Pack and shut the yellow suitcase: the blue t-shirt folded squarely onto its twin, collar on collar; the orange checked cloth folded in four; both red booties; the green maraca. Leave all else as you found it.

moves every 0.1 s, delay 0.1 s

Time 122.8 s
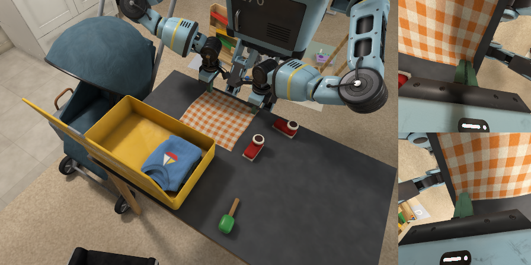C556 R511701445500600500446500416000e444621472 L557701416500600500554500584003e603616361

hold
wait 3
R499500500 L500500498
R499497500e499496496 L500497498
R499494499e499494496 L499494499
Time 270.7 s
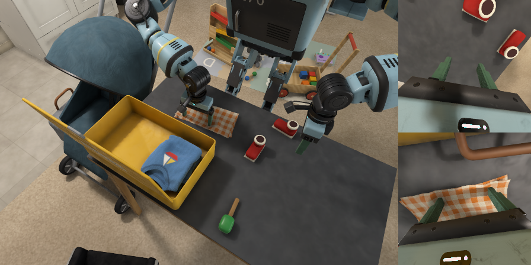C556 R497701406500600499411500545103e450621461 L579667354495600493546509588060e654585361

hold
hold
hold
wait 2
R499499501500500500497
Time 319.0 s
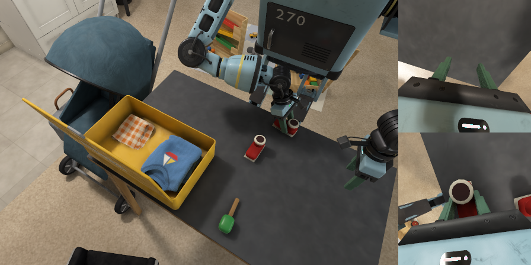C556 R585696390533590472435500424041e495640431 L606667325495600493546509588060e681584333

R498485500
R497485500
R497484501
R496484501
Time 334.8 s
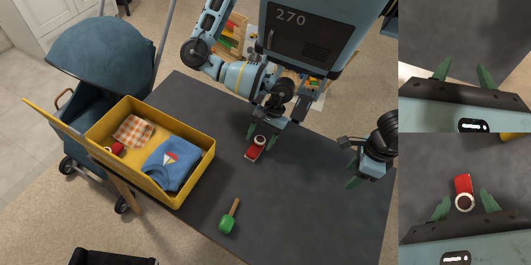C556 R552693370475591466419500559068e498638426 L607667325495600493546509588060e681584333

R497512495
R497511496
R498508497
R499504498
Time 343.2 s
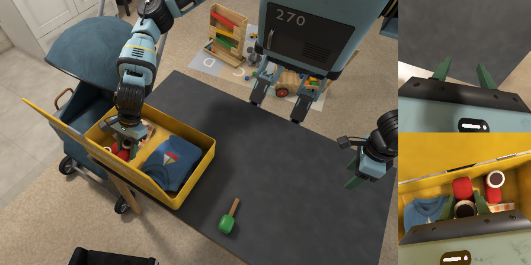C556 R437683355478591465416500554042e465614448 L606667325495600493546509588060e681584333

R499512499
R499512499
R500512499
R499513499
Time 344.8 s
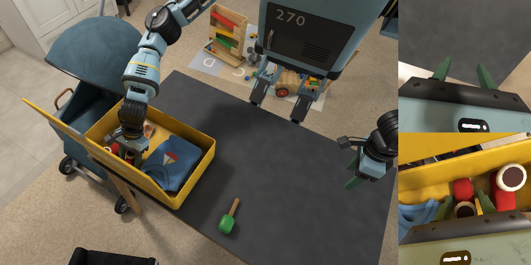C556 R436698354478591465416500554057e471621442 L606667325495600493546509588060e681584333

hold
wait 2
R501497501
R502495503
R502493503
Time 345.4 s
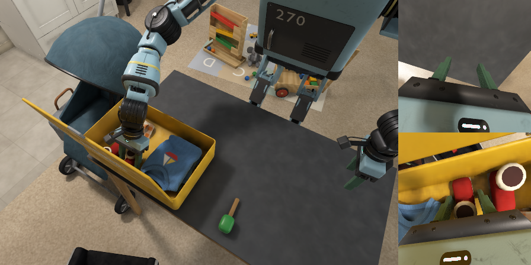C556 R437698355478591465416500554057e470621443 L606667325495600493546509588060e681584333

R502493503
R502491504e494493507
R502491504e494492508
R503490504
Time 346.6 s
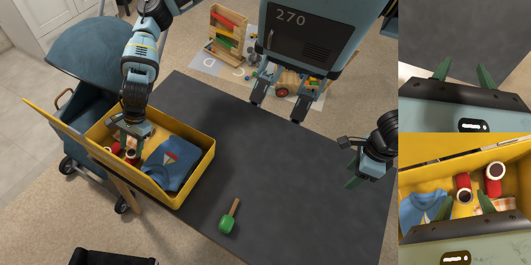C556 R440684360477591464416500554057e463614453 L606667325495600493546509588060e681584333

R506483504
R508481503
R511480501500500500497
R514479499
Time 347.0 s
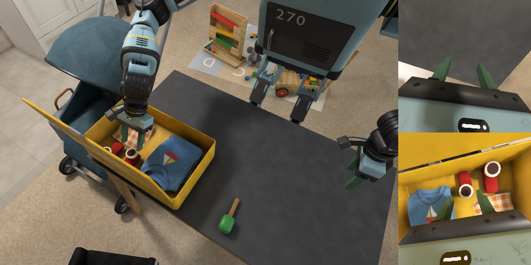C556 R443677362477591464416500554054e461612456 L606667325495600493546509588060e681584333

R515480498
R516483497e498492498
R518487496500500500496e499493496
R520492494500499499500
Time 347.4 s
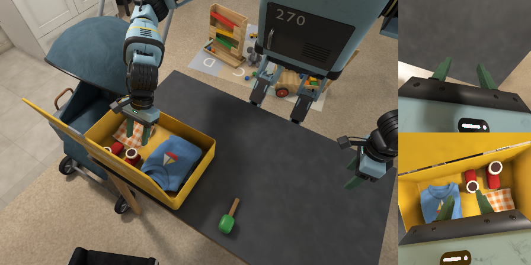C556 R449668361477591464416500554051e460609457 L607667325495600493546509588060e681584333

R522497492499499498500
R527500488499498498500
R533501485499497497497
R538500482499497497500
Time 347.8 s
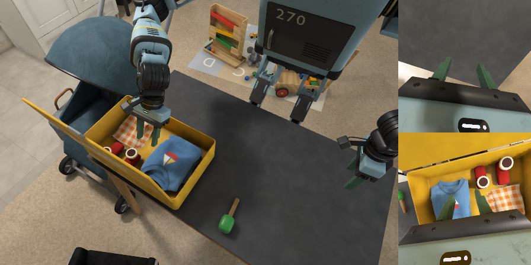C556 R459666357479591463415502552047e461609453 L606667325495600493546509588060e681584333

R541500479499498497500
R545500477499498497500e512504474
R547500476499497498496e514503472
R547499475499497498500e517505471
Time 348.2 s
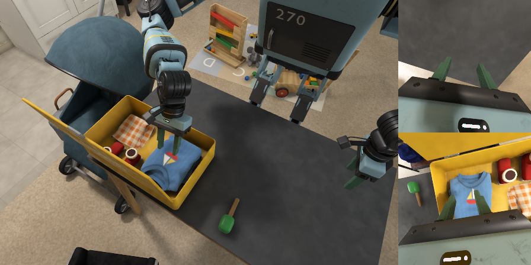C556 R477666348485591461413507549044e466612444 L606667325495600493546509588060e681584333

R546500475499498497500e520506471
R544500476498498497500e520505473
R541500477498497498496
R538501480499497498500
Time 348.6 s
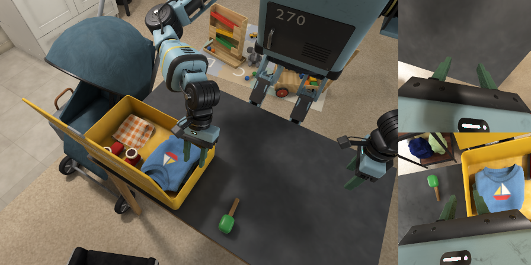C556 R496666337490591459412511546040e474614431 L606667325495600493546509588060e681584333

R533501482499498497500
R527500484499498497500
R522500487499498498500
R518502489
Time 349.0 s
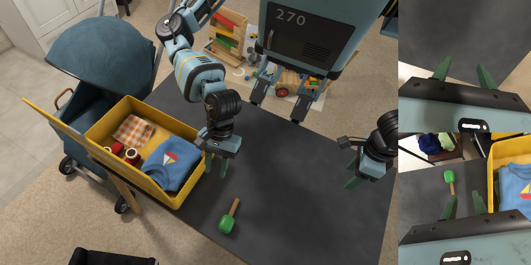C556 R511667328495590457411515542036e482616422 L607667325495600493546509588060e681584333

R515504491499499500497
R513507492
R511510492e511501491
R510512492
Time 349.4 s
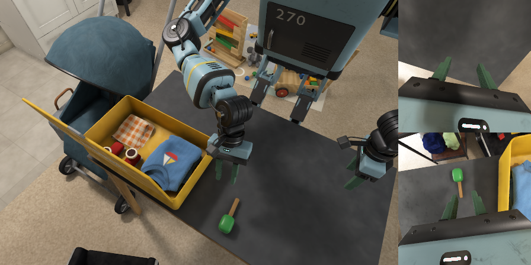C556 R518668324496590456410516541033e487617418 L607667325495600493546509588060e681584333

R510511492
R508513494
R507514494
R505515495
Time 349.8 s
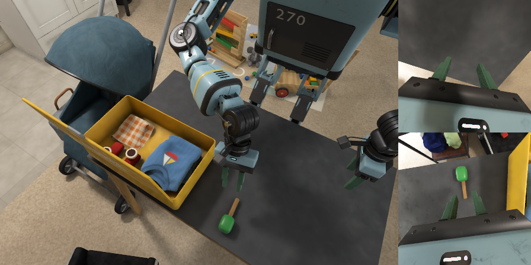C556 R522674321496590456410516541033e492618415 L607667325495600493546509588060e681584333

R505514496
R503513496
R503512496
R501511497
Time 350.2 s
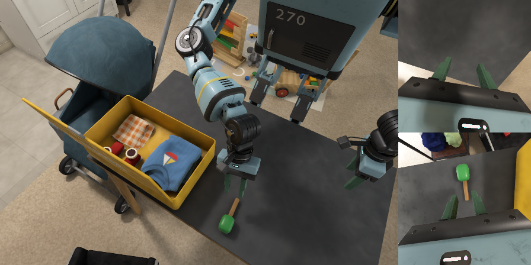C556 R524680319496590456410516541033e497621413 L606667325495600493546509588060e681584333

R501510498
R501506499
hold
hold
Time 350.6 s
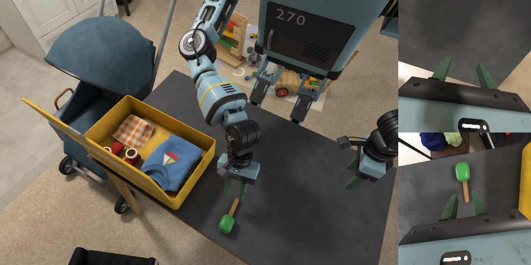C556 R525684318496590456410516541033e499622412 L606667325495600493546509588060e681584333

hold
R500504499501501500500
R501508499501501501500
R502510498501501502500
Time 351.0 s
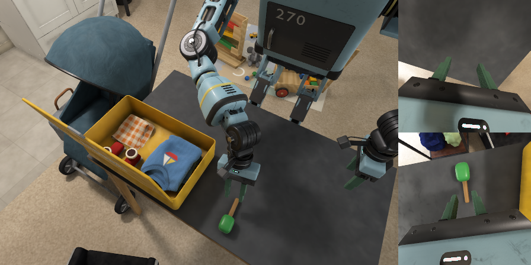C556 R524685317495590457410515542033e500622412 L606667325495600493546509588060e681584333

R501512497501502503500
R501513497501502503500
R501515497501502503500
R500515496
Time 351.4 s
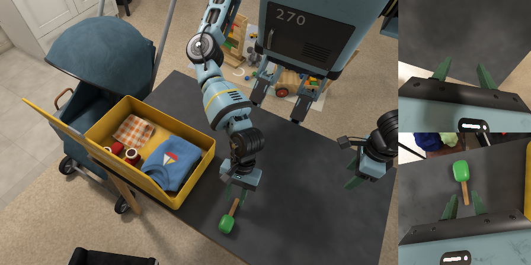C556 R525690316491591459411511544033e505623410 L607667325495600493546509588060e681584333

R500514496
R499512495
R499511494
R499509495
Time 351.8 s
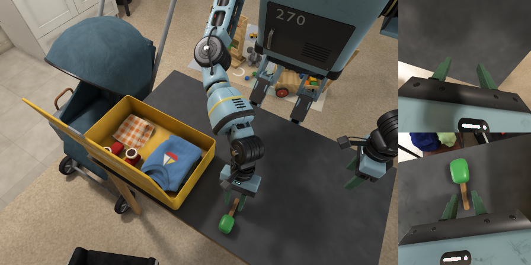C556 R525697314490591459411510545033e510625408 L606667325495600493546509588060e681584333

R498508496
hold
hold
R500500500
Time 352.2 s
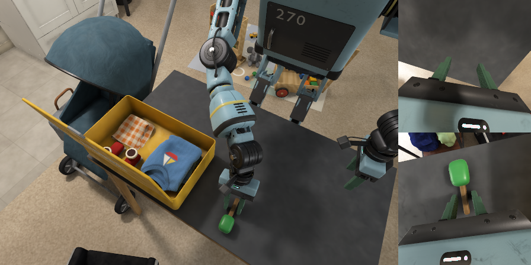C556 R524699313490591459411510545033e515625407 L607667325495600493546509588060e681584333

R500500500500500500494
hold
R500500500500500500494
R500500500500500500494
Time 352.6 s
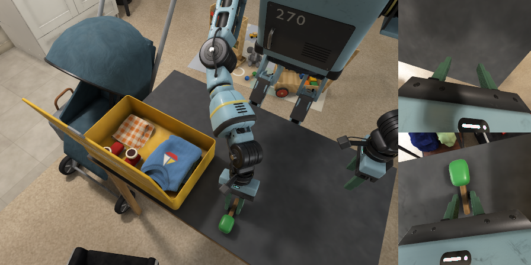C556 R524699313490591459411510545024e515625407 L606667325495600493546509588060e681584333

R500500500500500500494
R500500500500500500494
R500500500500500500494
R500500500500500500495
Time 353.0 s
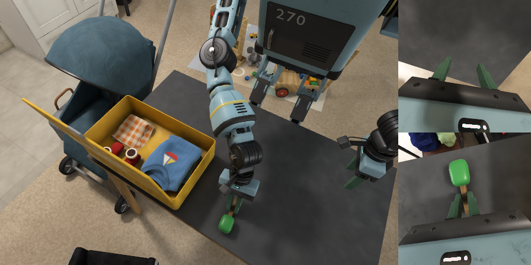C556 R524699313490591459411510545014e515625407 L606667325495600493546509588060e681584333

hold
R500500500500500500495
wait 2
R500494500
R501489501e490494499
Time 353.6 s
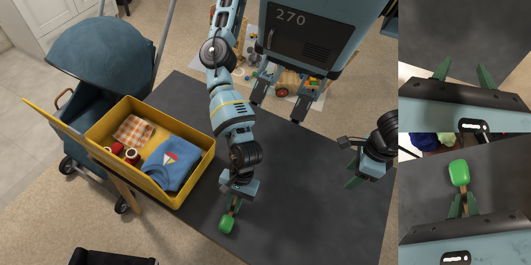C556 R524699313490591459411510545013e514625407 L606667325495600493546509588060e681584333

R500485501e488493500
R500484502
R500483502
R501483503
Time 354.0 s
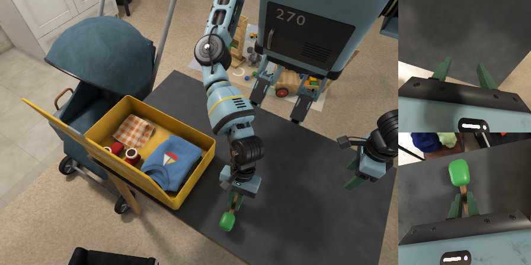C556 R525693313490591459411510545013e510623407 L606667325495600493546509588060e681584333

R501482503
R500481503
R500481504
R500482505501500500500
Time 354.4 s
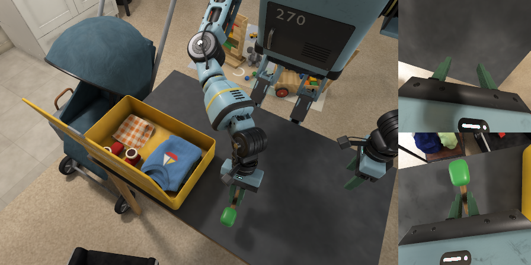C556 R525685315490591459411510545013e505621408 L607667325495600493546509588060e681584333

R500482505
R498481506501501500500
R495481509502501500500e486490502
R491480513503501500500
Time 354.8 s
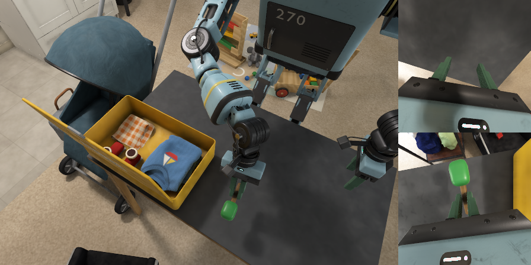C556 R525677317489591460411510545013e500618409 L607667325495600493546509588060e681584333

R487480517504501499500
R483480520504501499500
R479482522504502500500
R476486524505502500500
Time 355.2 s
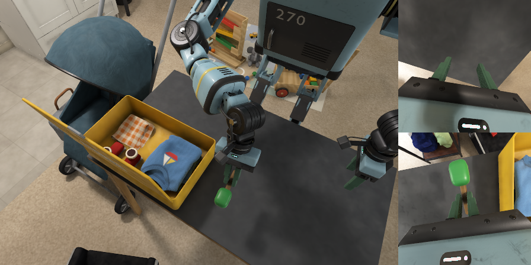C556 R519668324490593464412508547013e492615413 L607667325495600493546509588060e681584333

R475491524504501499500
R474495524504501499500
R470499525504501500500e477496521
R466500527503501500500e475495525
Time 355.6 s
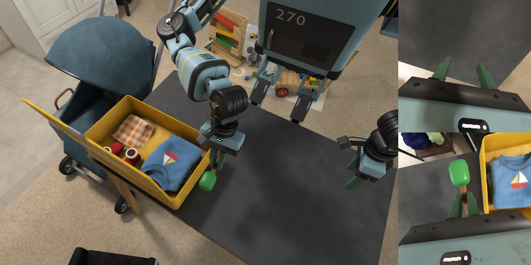C556 R509664335490595470413506549013e482613421 L606667325495600493546509588060e681584333

R463501530503502500500e475496529
R460501531503502500500
R458501532503501500500
R458501532503501500500
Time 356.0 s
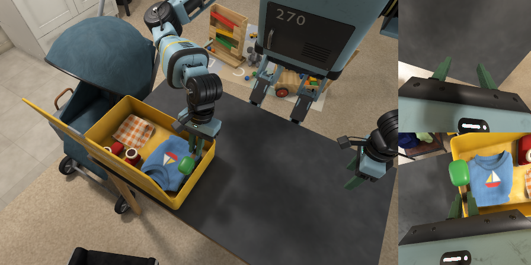C556 R493664348489596474414504551013e471611433 L606667325495600493546509588060e681584333

R460501530503501500500
R462501528503501500500
R467502525503501499500e488492524
R471502521503502500500
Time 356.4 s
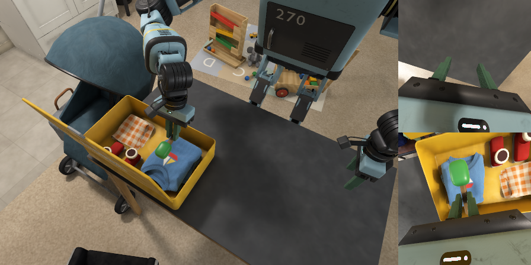C556 R476664361489597479415502552013e463610448 L606667325495600493546509588060e681584333

R477501517503501500500
R482503514
R486505511502501500500
R488509509
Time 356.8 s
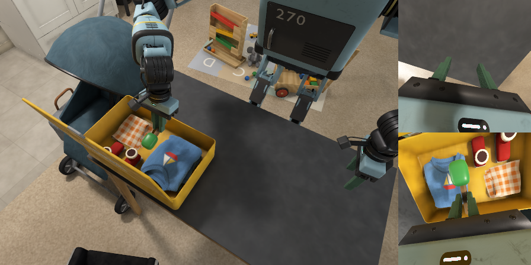C556 R465665369489598482415500553013e460608455 L607667325495600493546509588060e681584333

R489512507501500499500
R491514507501500499500
R493516506501500499500
R494517505
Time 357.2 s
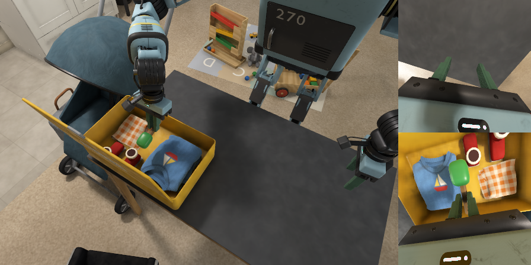C556 R460670373490598484416500554013e460609458 L606667325495600493546509588060e681584333

R495516503501500500500
R496515503501500500500
R498514502501500499500
R499513501
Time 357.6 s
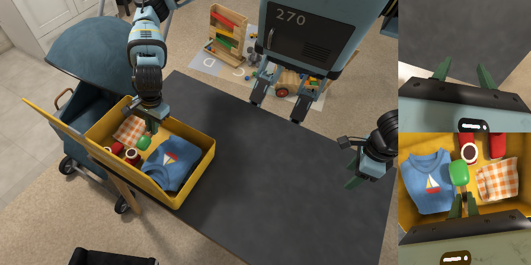C556 R458677375491599486416500554013e461611458 L606667325495600493546509588060e681584333

R499508500
hold
hold
hold
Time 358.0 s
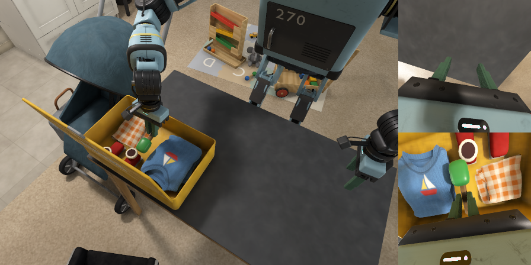C556 R458681375492599486416500554013e462613458 L606667325495600493546509588060e681584333

R501503502
R501507503
R502510503
R502511502
R502512503
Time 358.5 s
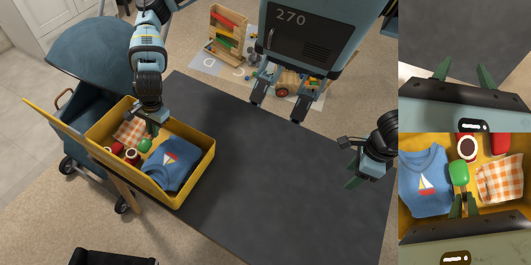C556 R458683376492599486416500554013e462614459 L606667325495600493546509588060e681584333

R502512504e500501501
R501512503
R500511502
R501511501
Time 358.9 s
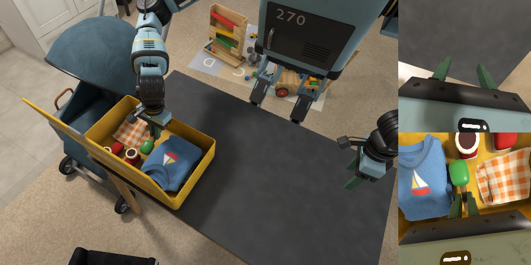C556 R459688377492599486416500554013e462615459 L606667325495600493546509588060e681584333

R500510501
R500510501
R501509500
R501508500
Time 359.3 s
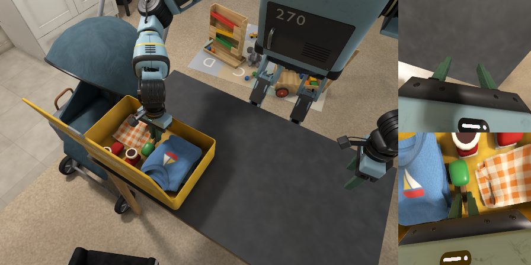C556 R459693378492599487416500554013e463617459 L606667325495600493546509588060e681584333

R500508500
R500507500
R500506499
R500505499
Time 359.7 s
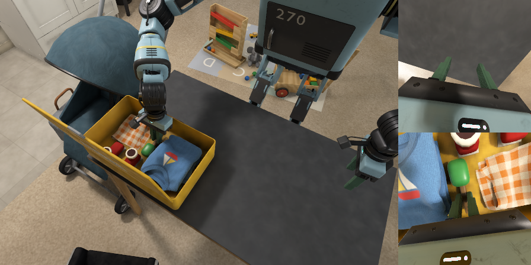C556 R459696378491599486416500554013e464618459 L607667325495600493546509588060e681584333

R500504500
hold
R500501500501500500515
hold
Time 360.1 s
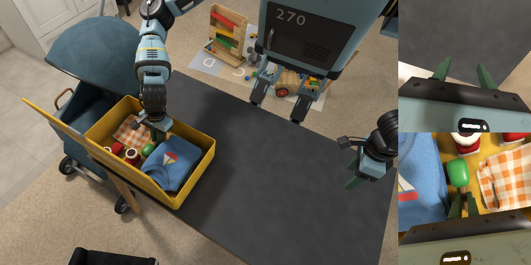C556 R459697377491599486416500554013e464619458 L607667325495600493546509588060e681584333

hold
hold
hold
hold
R501496501
